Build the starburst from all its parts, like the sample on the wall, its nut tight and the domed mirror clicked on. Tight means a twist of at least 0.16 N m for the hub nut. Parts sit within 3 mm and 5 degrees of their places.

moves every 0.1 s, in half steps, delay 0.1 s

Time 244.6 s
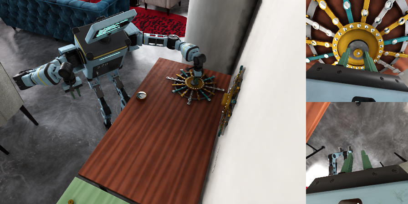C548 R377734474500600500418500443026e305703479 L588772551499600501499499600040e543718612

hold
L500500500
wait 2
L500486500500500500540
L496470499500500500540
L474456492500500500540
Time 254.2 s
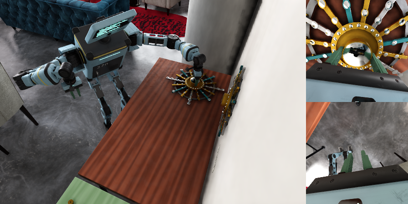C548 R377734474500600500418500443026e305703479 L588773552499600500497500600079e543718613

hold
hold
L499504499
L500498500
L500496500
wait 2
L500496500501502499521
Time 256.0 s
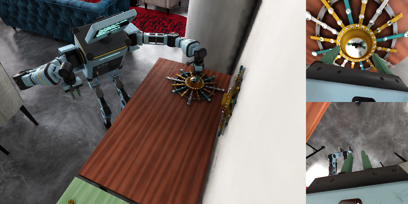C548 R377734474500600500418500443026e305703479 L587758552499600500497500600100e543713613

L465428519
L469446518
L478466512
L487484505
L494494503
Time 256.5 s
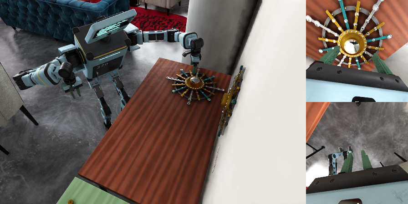C548 R377734474500600500418500443026e305703480 L580743556500600500497500600100e543707620

hold
L500500500
hold
hold
hold
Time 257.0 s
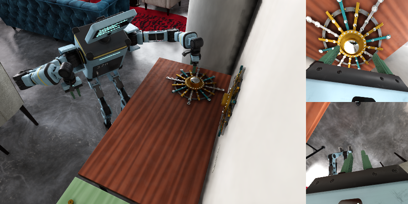C548 R377734474500600500418500443026e305703480 L579742557500600500497500600100e543707620

hold
hold
hold
hold
hold
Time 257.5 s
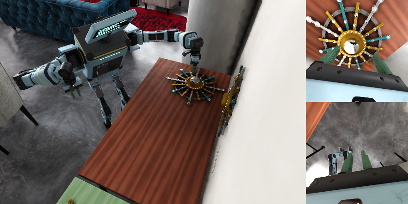C548 R377734474500600500418500443026e305703480 L579742557500600500497500600100e543707620

done
